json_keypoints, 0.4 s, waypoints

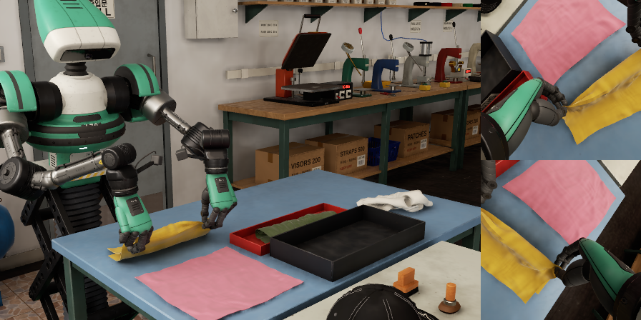R 567 -126 57, -52 -1 -86, 85 11 -51, 0, tips 16 40 122, 23 55 124, 6 55 124, -10 43 56, -22 41 51. L 568 93 58, -51 -2 -86, -86 10 51, 0, tips 16 -42 122, 23 -56 124, 6 -54 124, -10 -43 56, -22 -42 51. Base. Camera 1678 -725 555, -74 63 -23, 65 76 -1
{"right": {"points": [629.2, -125.6, 159.8, 558.8, -127.5, 62.1, 575.8, -125.2, 51.9], "thumb": [15.7, 40.3, 122.4], "index": [22.9, 55.4, 124.3], "middle": [5.7, 55.0, 123.8], "ring": [-10.0, 42.5, 56.2], "little": [-22.1, 41.4, 51.2]}, "left": {"points": [629.0, 95.3, 161.2, 559.1, 93.9, 63.1, 576.2, 91.8, 53.0], "thumb": [15.8, -42.2, 122.2], "index": [23.2, -56.0, 124.3], "middle": [5.9, -54.4, 124.0], "ring": [-10.4, -43.2, 55.6], "little": [-21.9, -41.8, 50.8]}, "base": [0.0, 0.0, 0.000]}

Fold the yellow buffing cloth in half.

{"right": {"points": [649.5, -125.6, 142.0, 572.0, -127.4, 49.9, 588.2, -125.1, 38.3], "thumb": [16.8, 50.6, 118.5], "index": [22.1, 50.7, 122.9], "middle": [5.5, 50.6, 121.9], "ring": [-10.0, 42.7, 56.0], "little": [-21.9, 41.4, 51.1]}, "left": {"points": [649.0, 94.7, 142.1, 571.7, 93.3, 49.8, 587.9, 91.3, 38.4], "thumb": [16.1, -51.2, 118.9], "index": [22.3, -51.1, 122.4], "middle": [6.2, -50.0, 121.7], "ring": [-10.7, -42.8, 55.6], "little": [-21.3, -41.1, 51.4]}, "base": [0.0, -0.1, 0.000]}
